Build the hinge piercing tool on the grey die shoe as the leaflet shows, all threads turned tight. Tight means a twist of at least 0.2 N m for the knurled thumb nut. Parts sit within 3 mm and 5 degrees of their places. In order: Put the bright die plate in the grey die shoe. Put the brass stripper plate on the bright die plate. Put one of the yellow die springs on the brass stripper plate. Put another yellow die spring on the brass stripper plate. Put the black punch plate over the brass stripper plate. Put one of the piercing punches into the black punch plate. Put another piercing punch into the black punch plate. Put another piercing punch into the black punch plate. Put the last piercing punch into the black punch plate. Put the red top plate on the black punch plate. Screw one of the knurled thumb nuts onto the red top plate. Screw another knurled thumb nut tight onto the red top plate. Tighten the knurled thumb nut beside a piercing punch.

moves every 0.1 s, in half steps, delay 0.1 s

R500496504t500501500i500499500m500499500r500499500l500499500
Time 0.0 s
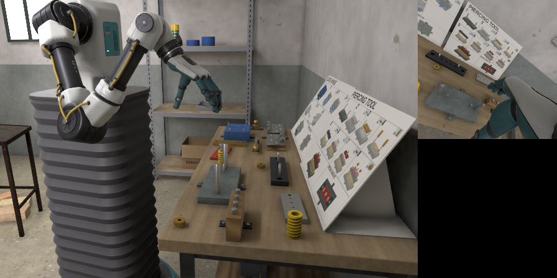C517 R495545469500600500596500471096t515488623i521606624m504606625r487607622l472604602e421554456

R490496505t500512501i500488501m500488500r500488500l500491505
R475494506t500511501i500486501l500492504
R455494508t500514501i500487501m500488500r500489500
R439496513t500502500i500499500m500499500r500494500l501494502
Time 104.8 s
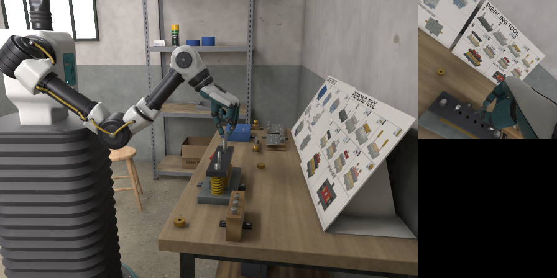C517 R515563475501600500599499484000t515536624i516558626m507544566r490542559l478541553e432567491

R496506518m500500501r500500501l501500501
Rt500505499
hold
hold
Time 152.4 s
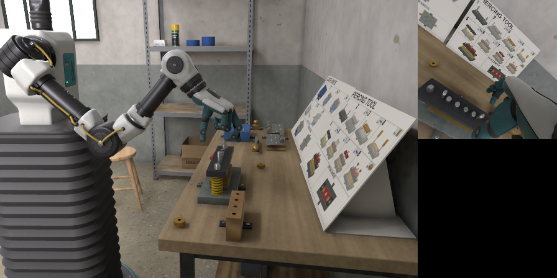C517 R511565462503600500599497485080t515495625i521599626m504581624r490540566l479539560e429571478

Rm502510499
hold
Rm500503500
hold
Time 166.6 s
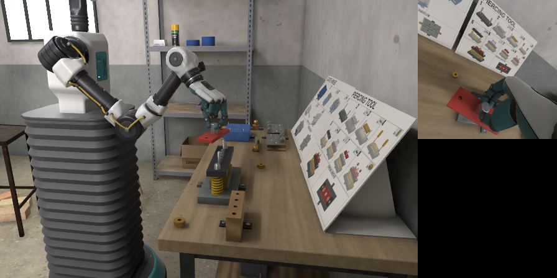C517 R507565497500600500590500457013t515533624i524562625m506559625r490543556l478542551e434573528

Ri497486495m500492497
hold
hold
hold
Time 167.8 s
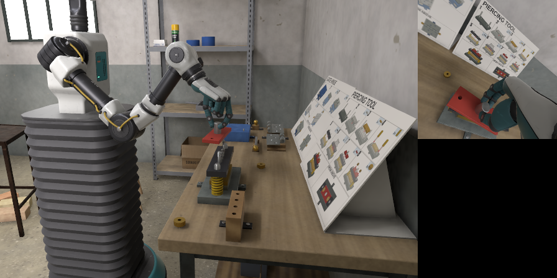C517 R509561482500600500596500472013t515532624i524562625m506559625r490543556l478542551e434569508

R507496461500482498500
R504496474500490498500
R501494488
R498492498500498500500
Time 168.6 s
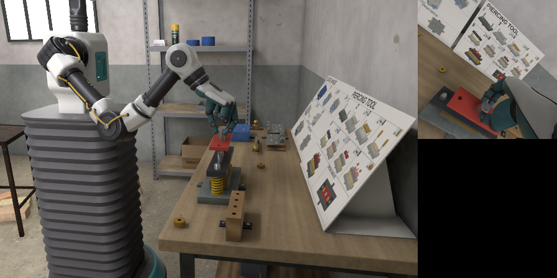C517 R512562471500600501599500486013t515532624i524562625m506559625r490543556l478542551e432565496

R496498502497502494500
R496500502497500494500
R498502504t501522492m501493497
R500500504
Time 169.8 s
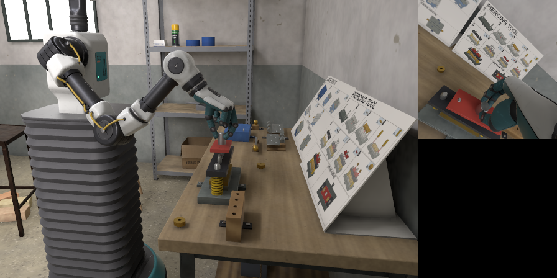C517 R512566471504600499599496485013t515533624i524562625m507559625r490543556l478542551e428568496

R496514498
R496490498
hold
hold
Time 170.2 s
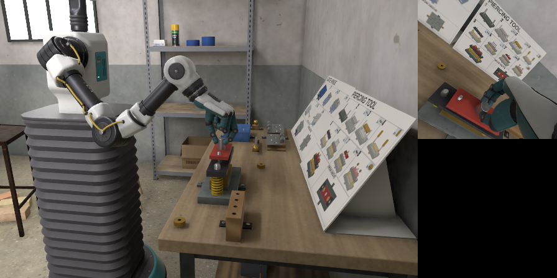C517 R512569470503600499599497485013t514533624i524562626m507559625r490543556l478542551e428569496

hold
hold
hold
R498480502
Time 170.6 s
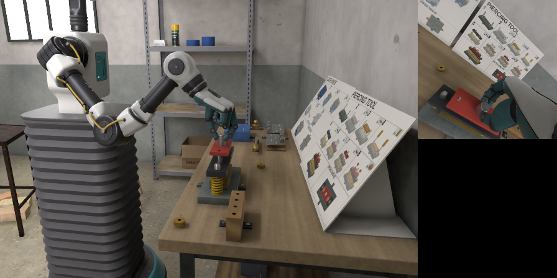C517 R512566471504600499599496485013t514533624i524562626m507559625r490543556l478542551e428569496

R496470502t503521492i497484494
R496468502
R496480504
R498486504
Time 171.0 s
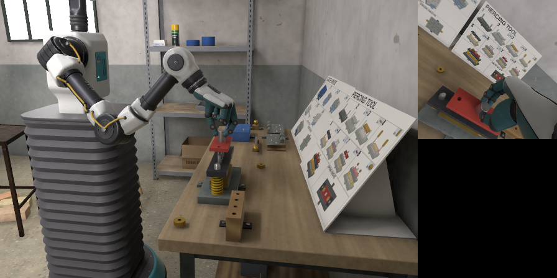C517 R511563471504600499599496485013t514533624i524562626m507559625r490543556l478542551e430567496

hold
hold
hold
R498494502502502498500
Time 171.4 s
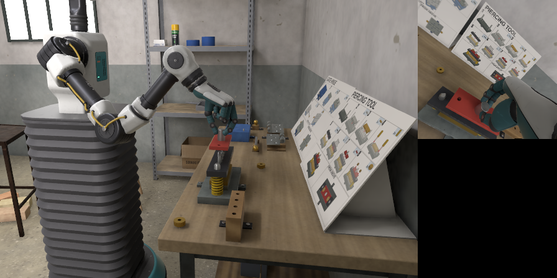C517 R511562471504600499599496485013t514533624i524562626m507559625r490543556l478542551e430567496

R498496500505504492500
R498500498507504493500t504521492
R496500500
R498500502
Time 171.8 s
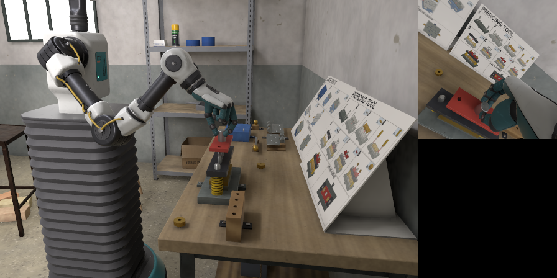C517 R512563470507600502598493483013t515533624i524562626m507559625r490543556l478542551e428568494

R498500504
R498502504
R498502502
R498506502
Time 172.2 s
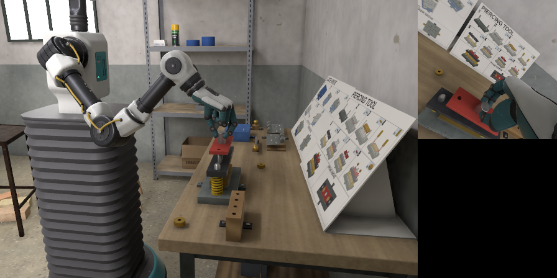C517 R512565470507600502598493483013t515533624i524562626m507559625r490543556l478542551e427568494

R498508504
R497508506
R500504504
R498500502
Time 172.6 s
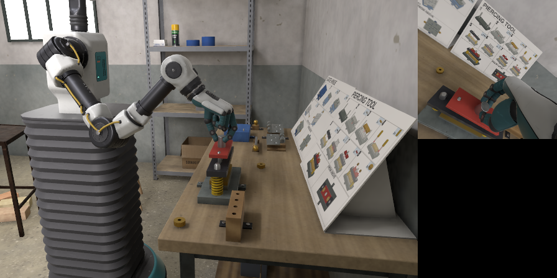C517 R512568470507600503598494483013t515533624i524562626m507559625r490543556l478542551e426570494

R498502502
R498502502t505521492
R498504502
R498502504
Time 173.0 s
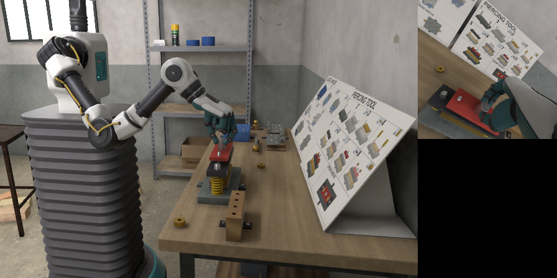C517 R512569470507600502598494483013t515533624i524562626m507559625r490543556l478542551e425570494

R498502504
hold
hold
R498502502500500500500t504516495i497488496m499495498
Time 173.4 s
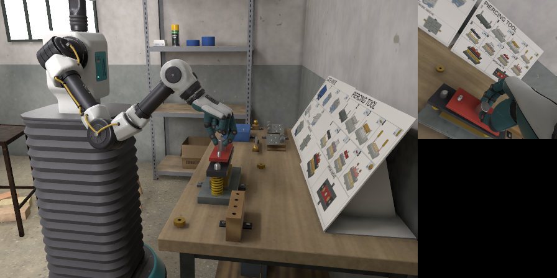C517 R511570470507600502598493483013t515533624i524562626m507559625r490543556l478542551e424571494

R498500502t501505499i499496499m500498499
R498498502t500499500i500501500m500501500
Rt500497500i500503500m501503500
Rt500495500i500505500m500505500
R498492504t500487500i500513500m500516500r500500503l500499503
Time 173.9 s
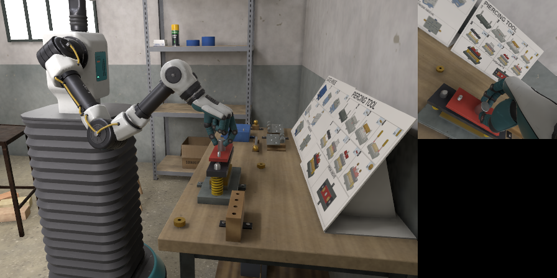C517 R512570470507600502598493483017t515531624i524564626m507560625r490543556l478542551e424571494

R498476504t500489500i500509500m499513500r500499504
R499460506t500493500m499508500r500498507l501498506
R511446515t500499500r500499504l501499503
R523444530500504500500r500501503
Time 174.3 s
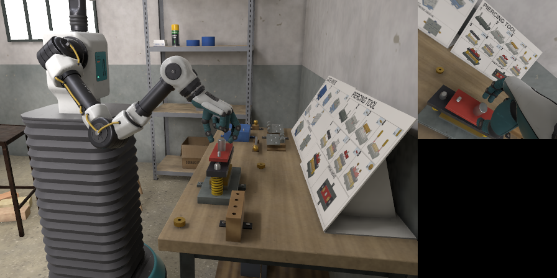C517 R512567470508600502598493483041t515519624i524575626m506574625r490541560l478540554e426570494

R544472552500508502500r500500502l500500502
R560512570498512504500
R568542576497516506500
R566550576498516504500r500500502l500500502
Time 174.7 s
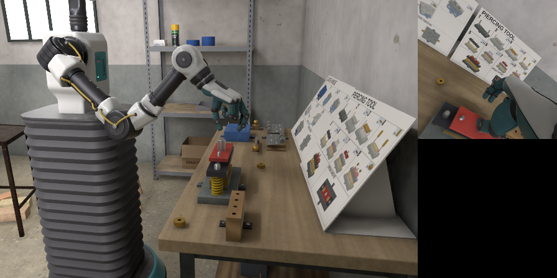C517 R520562479506600502597494478040t515520624i524575626m506574625r490541564l478539557e436565506

R564554574498516504500r500500501
R562554574498516504500r500499501
R564554574500516504500r500499501l501500501
R562556572500516502500
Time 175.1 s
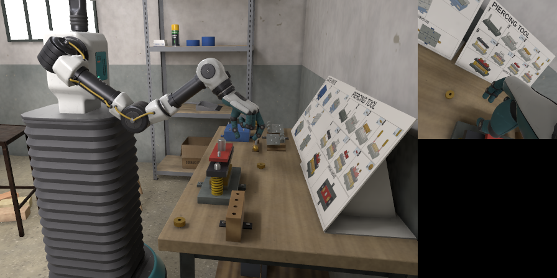C517 R533573494502600501594498467040t515520624i524575626m506574625r490541565l478539559e443563523

R555558563498516502500
R544558550498514502500
R525548530
R507538513500504500500
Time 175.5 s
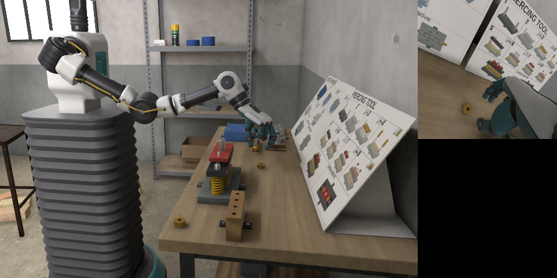C517 R545585507500600500591500458040t515520624i524575626m506574625r490540566l479539560e447557533

R498520502
hold
hold
hold
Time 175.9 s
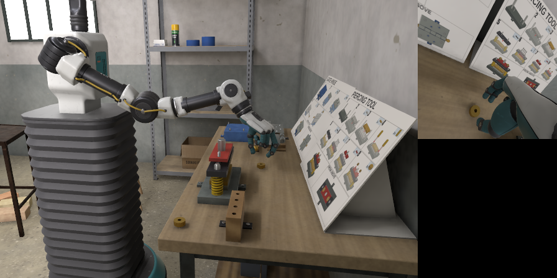C517 R546591508500600500590500456040t515520624i524575626m506574625r490540566l479539560e447557534

R500512502
R500526504500500498500
R500540504
R500540502
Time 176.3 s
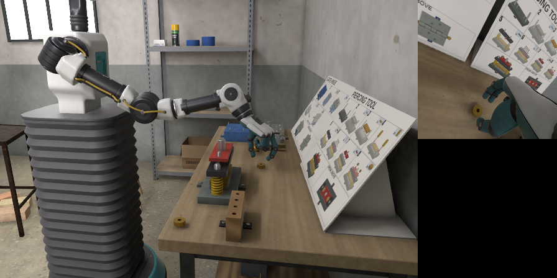C517 R546595508500600500590500456040t515520624i524575626m506574625r490540566l479539560e446558534

R500534502
R498524502
R498512502
hold
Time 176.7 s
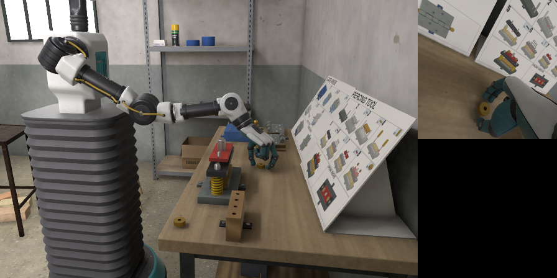C517 R546602508500600500590500456040t515520624i524575626m506574625r490540566l479539560e446559533

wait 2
Rt500505500i500494500m500495500
hold
Rt500505500i500494500m500495500
Rt500504500i500494500m500495500
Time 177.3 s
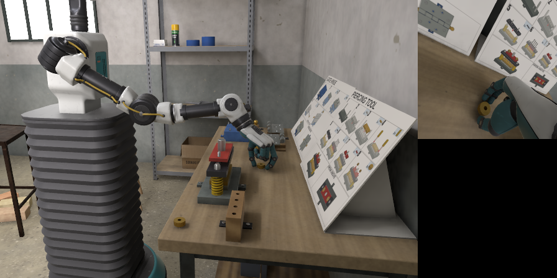C517 R546602508501600500590500456031t515524624i524569626m506570625r490540566l479539560e445559533

Rt500504500i500494500m500495500
Rt500504500i500493500m500495500
Rt500505500i500493500m500495500
Rt500499500i499499499m500495500
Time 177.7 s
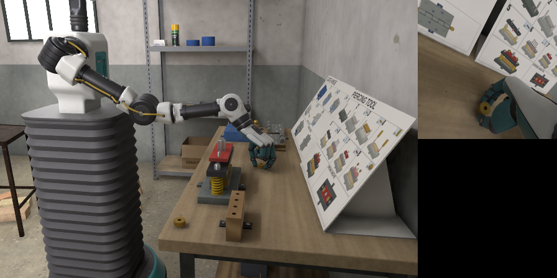C517 R546602508501600500590500456022t515527625i524564626m506564625r490540566l479539560e445559533

Rm500495500
Rt501506498i499494498m500499499r500500499l500500499
Rt501513498i500492499m500499499r500500497l500500498
Rt501513497l500500497
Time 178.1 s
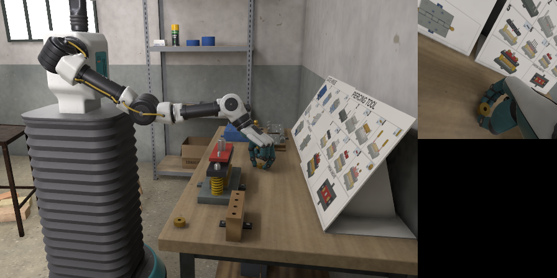C517 R546602508500600500590500456021t515526624i524562625m506562625r490540566l479539559e445559533

R498488502t501511498m500498499r500500497
R498474502i498493498m500497498r500500497l501500497
R498448502m500496498r500500497
R498424502
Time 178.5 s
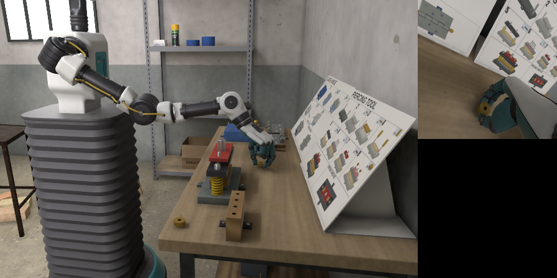C517 R546599508500600500590500456020t514528625i525562626m506562625r490540562l479539556e446559533

R494410499500496500500m500497499r500500497l500500498
R486412495500488500500
R477426488500478500500
R473440484500470500500r500501498l500501498
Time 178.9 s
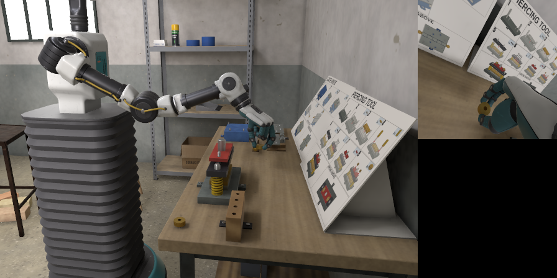C517 R545585508501600500591499459020t514528625i524562626m506562625r490540559l479540554e447557533

R472454481500466500500t502512497i499492498m500496499
R468462479500464502500
R464468477500462502500t502513496i498491497m500495498r499501499l500501499
R462470475500462500500
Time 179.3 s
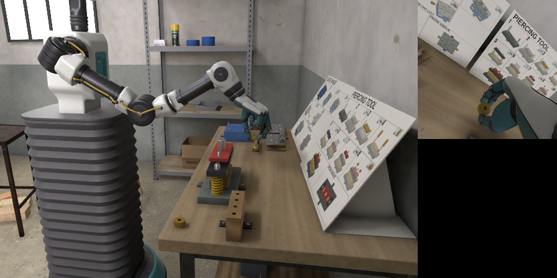C517 R539575503500600500599500484019t514528625i525562626m506562625r491541557l479541552e446559528

R462474475500464500500t502513497r499501499l500501499
R460478474500464500500r500502499
R458480474500464500500
R458480474500464500500
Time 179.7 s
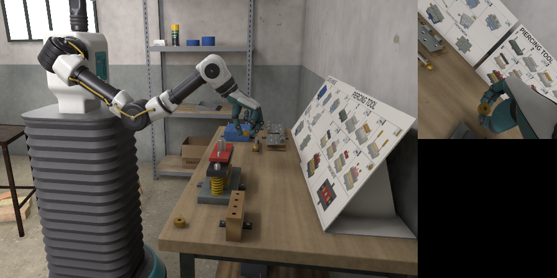C517 R531570497501600500599499510019t514527625i524561626m506562625r490542556l478542551e443561519

R458480472502464500500
R458482472502462500500
R458484472500462500500
R456484472500464500500
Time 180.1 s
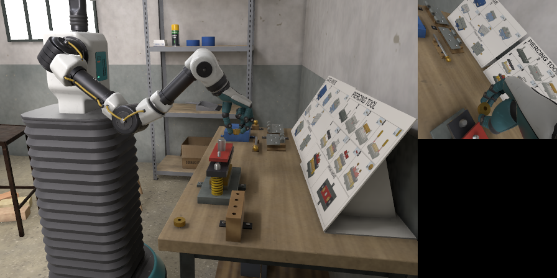C517 R524568492501600500595499532019t514527625i524561626m506562625r490543556l478542551e440562507

R458488472500466502500
R462492475502468502500
R473502484502476500500
R485512491500486500500
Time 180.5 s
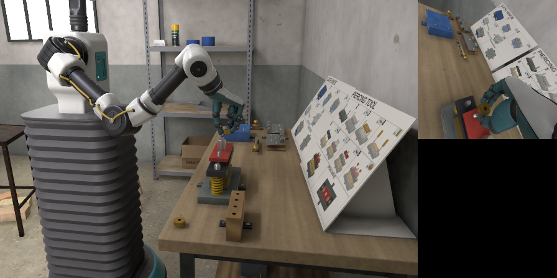C517 R516566486501600500584499555019t514528625i524561626m506562625r490543556l478542551e436561496

R494514499500494500500
R498506502
hold
hold
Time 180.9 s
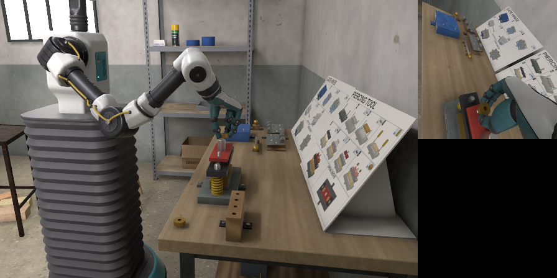C517 R514569485501600500580499560019t514528625i524561626m506562625r490543556l478542551e434561494

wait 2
R500498502
R500500502
R500502504
R498504504
R498506502
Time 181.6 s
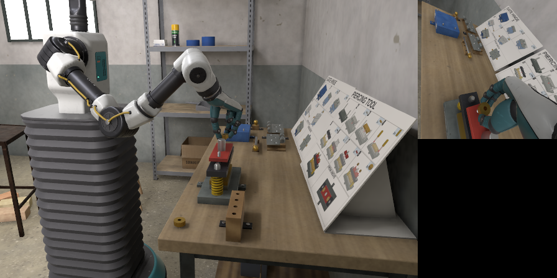C517 R514569484501600500580499560019t514527625i524561626m506562625r490543556l478542551e434561494

R498504502
R498504502
R498504502
R498504502
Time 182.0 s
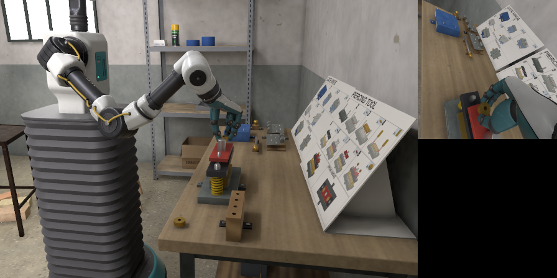C517 R514571484501600500580499560019t515528625i524562626m506562625r490543556l478542551e433562494

R498504502
R498502502
R498500502
hold
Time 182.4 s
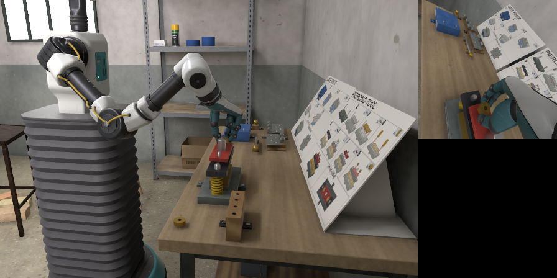C517 R514572484501600500580499560019t515528625i524562626m506562625r490543556l478542551e433563494

hold
R498500502500510500500
R498500502500522500500
R498500502500540500500
R498500502500552500500
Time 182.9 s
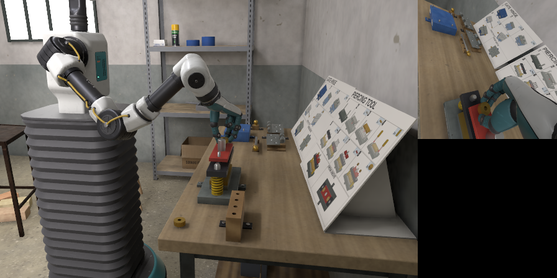C517 R514572484501600501584499554019t514528625i524562626m506562625r490543556l478542551e432564495

R500500502500564502500
R500500502498570502500
R500500502498572500500
R498498502498566500500t503514496i499493498m499496499
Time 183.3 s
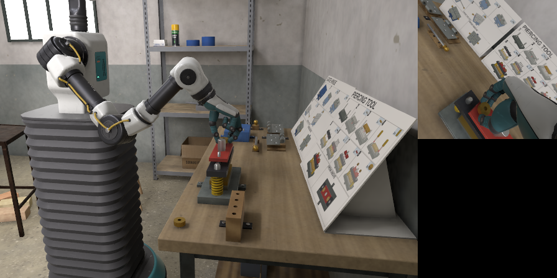C517 R514572484500600501599499516019t514527625i524561626m507562625r490543556l478542551e431570502

R498498502500542500500
R498498502500518500500
hold
hold
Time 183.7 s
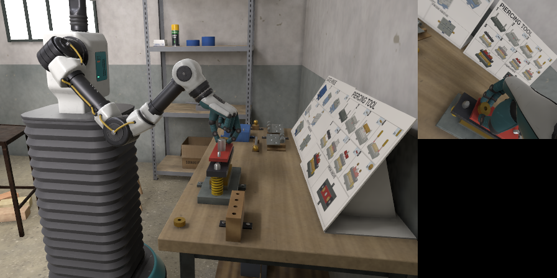C517 R514572484501600500599499485019t514528624i525561626m506562625r490543556l478542551e431572509

Rt502510498i499494499m500497499
R498498502500500502500t501503500i500498500m500499500
Rt500499500i500501500m500501500
R498498498t500497500i500503500m500503500
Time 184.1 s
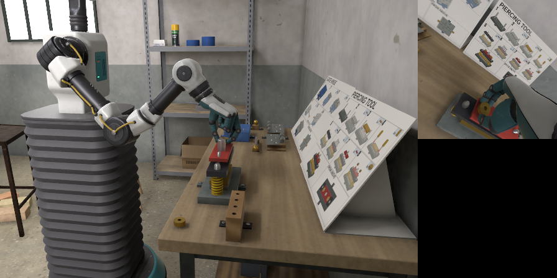C517 R514572484501600500599499485020t515527625i525562627m506562625r490543556l478542551e431572509

R502498478t500495500i500505500m500505500
R511496465t500493500i500510499m500508500r500498504l500498504
R521494488t500496500i499508499r500499504l500499503
R526494528t501500500i499504499r500498507l501498506
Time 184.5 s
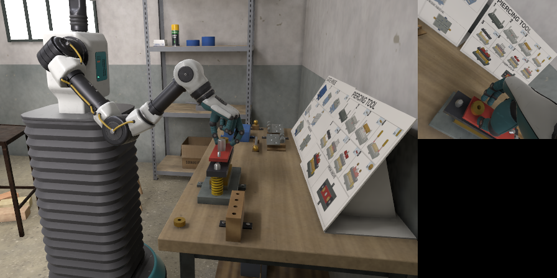C517 R515573480500600500599500485030t514522625i525568626m506567625r490542557l478541552e432570506

R513496557i499500500l501500503
R495494562t504504500m501500500r500500503l500500503
R474496550t509509500r500500502l500500502
R458496522t507510499r500500502
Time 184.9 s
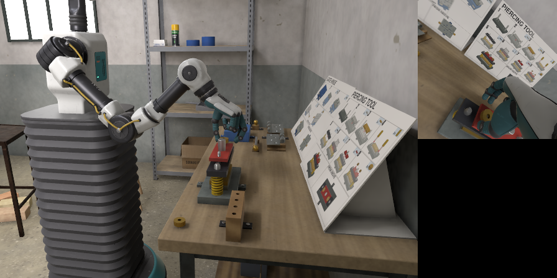C517 R517572488500600500599500485037t513519625i524571626m506571625r490541563l478540557e434570513

R453498488t501502500
R461496462r500500502l500500501
R481498446r500500501
R499500442t499499500m498491498
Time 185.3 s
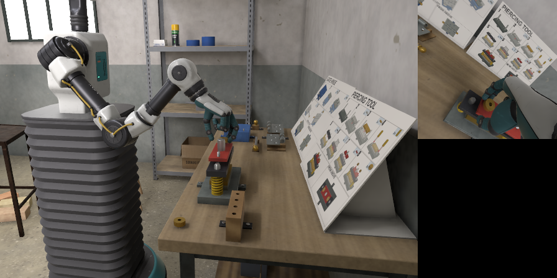C517 R510572486501600500599499485038t516524625i525573626m508579627r490540566l478540559e429574511

R522498458i498494499m499491498
R538496483i498493499m499498500
R544496520i499498499m500501500
R536496543
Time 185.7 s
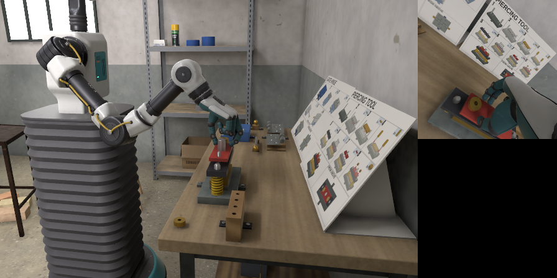C517 R514573478500600501599500485032t515523625i524571625m506569625r490541566l478540559e431571504

R515496558i500501500
R493496560
R472496548t511508500
R458496522t508509499
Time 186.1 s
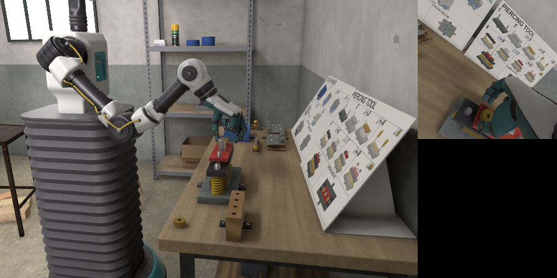C517 R517573487500600500599500485040t510516625i523571625m506571625r490541566l478540559e434570513

R455498488t501502499
R461498462t499500500
R479498444
R499498440t499499500m499491498
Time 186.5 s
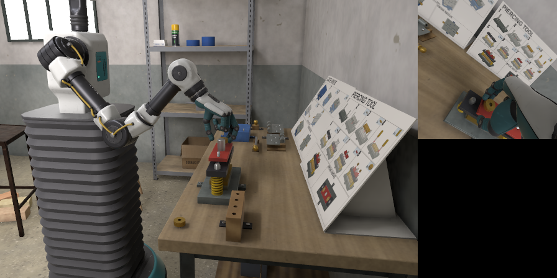C517 R510572486501600500599499485038t516523624i524573625m507579627r490541566l478540559e429575511

R522498458m499492498
R538496483i499493499m500498500
R544496520i500498500m500501501
R536496543
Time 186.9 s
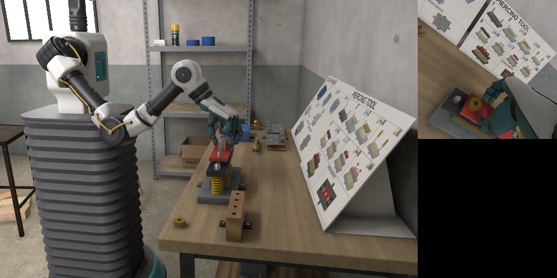C517 R515573478500600501599500485033t515523624i523570625m506570625r490541566l478540559e431571504

R515496556i500501500
R493496560
R472496548t510508501
R458498524t508509500
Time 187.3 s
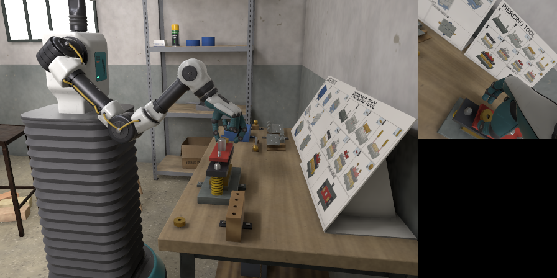C517 R517573489500600500599500485037t513519624i523571625m506571626r490541566l478540559e434570513

R453498488t501502500
R459498462
R481496444
R501498440t499499500m499491498
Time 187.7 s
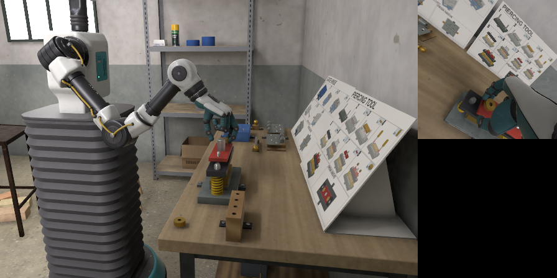C517 R510573486501600500599499485039t516523624i524573625m507580627r490541566l478540559e429575511

R522498456i499494500m499491498
R538496483i499493499m500498499
R545496518i500498500
R536496543m500501500
